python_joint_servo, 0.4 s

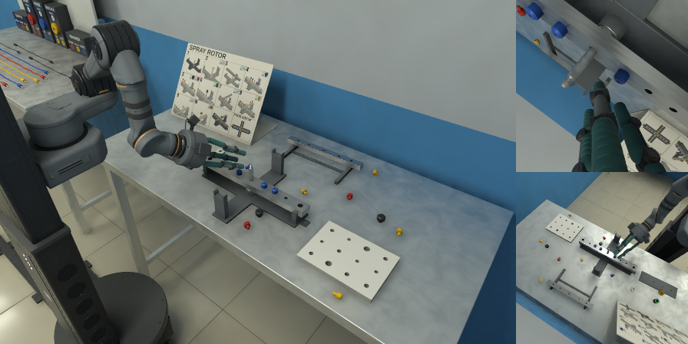R joints -7 107 48 127 80 68 -102, 402 -361 110, 80 -31 -51, -47 21 -86, 31. Torso joints 797. Base. Camera -277 -1012 777, 61 51 -61, 64 -77 -1
arm.servo_j([-0.118, 1.861, 0.836, 2.218, 1.391, 1.192, -1.776])
arm.gripper.move(0.031)
torso.move(0.797)
base.move(0.000, 0.000, 0.000)

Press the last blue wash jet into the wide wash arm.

arm.servo_j([0.050, 1.384, 0.523, 2.247, 1.330, 0.637, -0.983])
arm.gripper.move(0.044)
